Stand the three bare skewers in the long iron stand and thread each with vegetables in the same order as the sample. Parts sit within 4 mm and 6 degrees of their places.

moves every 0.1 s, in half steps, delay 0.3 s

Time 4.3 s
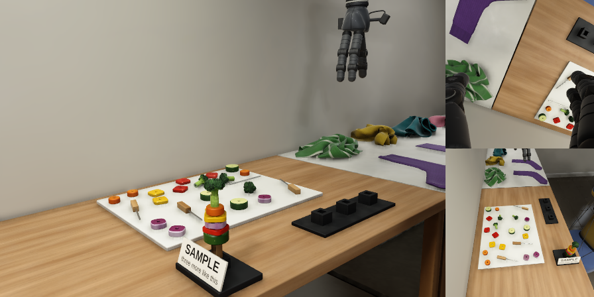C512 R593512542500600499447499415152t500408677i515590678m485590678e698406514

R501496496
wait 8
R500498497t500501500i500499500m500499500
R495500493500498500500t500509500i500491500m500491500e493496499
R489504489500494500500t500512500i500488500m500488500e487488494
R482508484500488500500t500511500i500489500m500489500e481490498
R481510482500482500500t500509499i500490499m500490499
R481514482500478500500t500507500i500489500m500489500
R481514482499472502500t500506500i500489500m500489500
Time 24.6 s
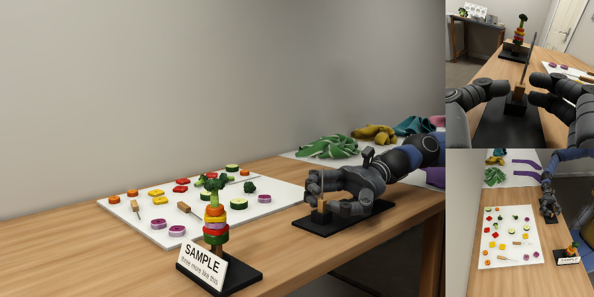C512 R548574448420511441440483578024t500476659i515522660m485523660e726559514

R535474530510498500500
R517470546531496499500
R491468554550494498500
R475476539545494498500e465460538
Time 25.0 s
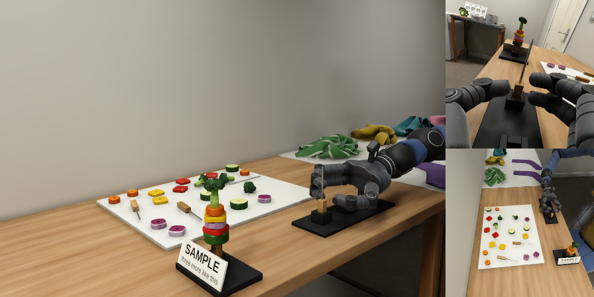C512 R553571452420513441440482578024t500476659i515522660m485523660e730553515

R469486516532494498500e458508521
R469492506527494498500
R471492508525494497500
R471492508525494497500
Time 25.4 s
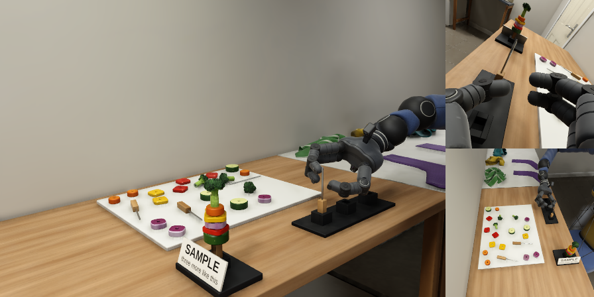C512 R551566462423531445437460566024t500476659i515522660m485523660e727537525

R468494505527494495500
R466494504527492495500
R466494504527492495500
R468494502527492495500
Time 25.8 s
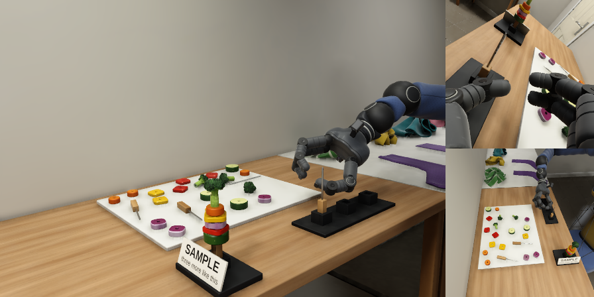C512 R544565464426542448433450555024t500476659i515522660m485523660e716542528

R469494501527492495500
R468494502527490495500
R463496502528488494500
R460496502528488494500
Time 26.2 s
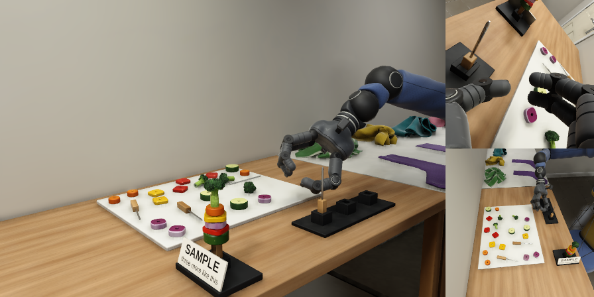C512 R537565465430554453429442539024t500476659i515522660m485523660e699547532

R460496499529488492500
R462496500529486492500
R457494499530484491500
R456496498530484491500
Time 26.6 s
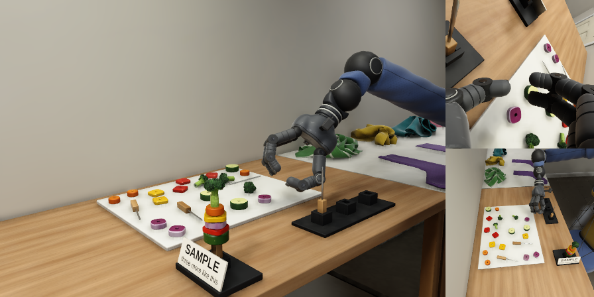C512 R528566466436565459424438520024t500476659i515522660m485523660e679549535

R453496498530484491500
R456496498530482488500e394458506
R458496498527484488500e409432512
R462496496523486490500e429420516
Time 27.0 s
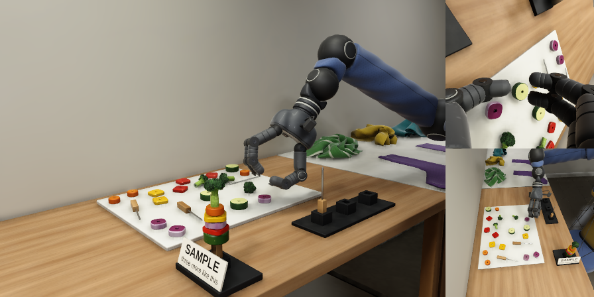C512 R519566467445577467419441497024t500476659i515522660m485523660e655546537

R466498498523486490500e436416513
R466498498520486490500e438416507
R464496497520486490500e439418503
R462498496520486488500e433414498
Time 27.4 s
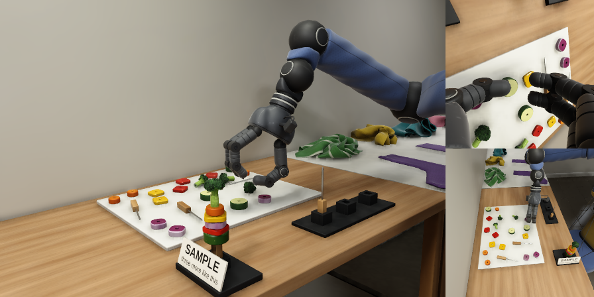C512 R510566467455586476417450476024t500476659i515522660m485523660e635533539

R460500496520486488500e426408490
R457500497521486486500e426410485
R457498497521484486500e420410475
R452500496521484483500e412404466
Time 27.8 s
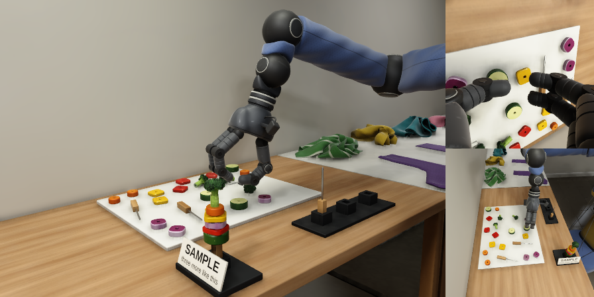C512 R502567468464592485417461460024t500476659i515522660m485523660e619514540

R445504495523486480500e397394447
R440504496526484477500e385390430
R438508495523486477500e388400419
R438514495520490480500e397416414
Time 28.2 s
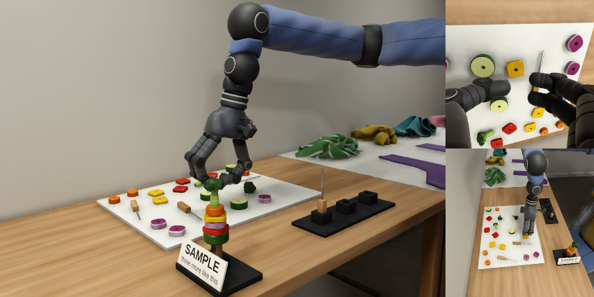C512 R492569468477597497419479445024t500476659i515522660m485523660e601493534

R454514497514494488500e430442434
R477514497e466472466
R494510498e490492490
hold
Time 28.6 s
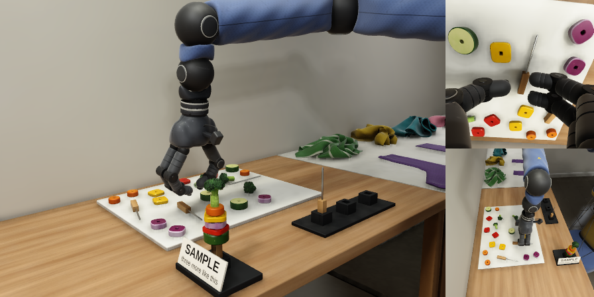C512 R478572468492599511423501436024t500476659i515522660m485523660e577470517

hold
hold
hold
R498516499500502500500e494500495
